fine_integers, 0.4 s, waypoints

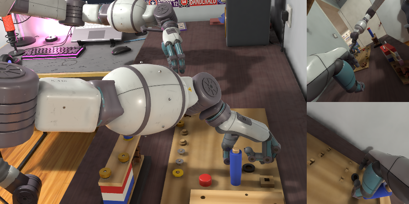R 876 -300 29, 4 -1 -100, 98 -18 4, 25, tips 24 27 134, 25 90 135, 9 54 93. L 725 207 99, 8 -42 -90, -15 89 -43, 60, tips 21 -18 153, 30 -98 154, 6 -99 154. Base. Camera 666 -1069 634, -2 89 -46, 100 -2 -10
87638,-30029,2852,23852,19917,458,2486,2393,2661,13360,2481,8962,13536,866,5410,9308,72538,20704,9926,-2593,30154,-6781,6048,2125,-1755,15339,2984,-9815,15448,604,-9870,15446,0,0,0

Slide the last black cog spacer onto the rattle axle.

87477,-29984,734,23938,19819,448,2462,2397,2642,13301,2468,8943,13544,785,5416,9260,72539,20701,9903,-2594,30156,-6786,6019,2127,-1739,15338,2978,-9852,15449,603,-9819,15446,10,0,1
